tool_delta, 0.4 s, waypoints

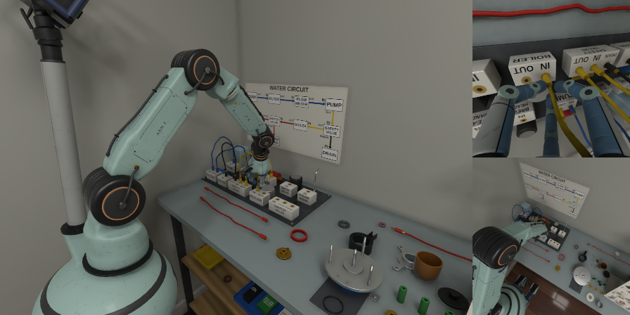R 68 503 946, -5 94 35, -17 -35 92, 14, tips 0 -17 146, 12 7 146, -12 7 146. Base. Camera 590, -2 38 93, 100 5 0

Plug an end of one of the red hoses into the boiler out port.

R500498499500500500510t500496501i505503500m494503501 B500500500
